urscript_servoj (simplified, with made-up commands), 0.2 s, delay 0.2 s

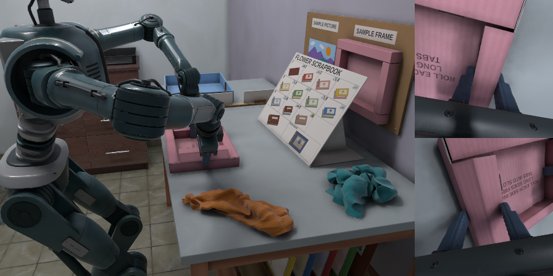R joints 91 58 -109 114 -77 46 -129, 411 -146 51, 5 53 -85, 8 84 53, 52. L joints 101 26 -122 103 -87 60 -111, 427 98 14, 1 -1 -100, 9 100 -1, 30. Torso joints 346. Base. Camera 205 -1023 503, 22 89 -41, 97 -25 -2
right: servoj([1.5851, 1.0165, -1.9056, 1.9858, -1.3384, 0.8053, -2.2507])
right: rq_move(135)
left: servoj([1.7594, 0.4456, -2.1343, 1.8023, -1.5120, 1.0555, -1.9367])
left: rq_move(186)
set_torso([0.346])
set_base([0.000, 0.000, 0.0000])

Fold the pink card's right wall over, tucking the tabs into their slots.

right: servoj([1.6678, 0.8772, -1.9776, 1.9773, -1.5131, 0.9871, -2.0081])
right: rq_move(157)
left: servoj([1.7356, 0.4337, -2.1513, 1.7867, -1.5297, 1.0424, -1.9282])
left: rq_move(194)
set_torso([0.345])
set_base([0.000, 0.000, -0.0002])
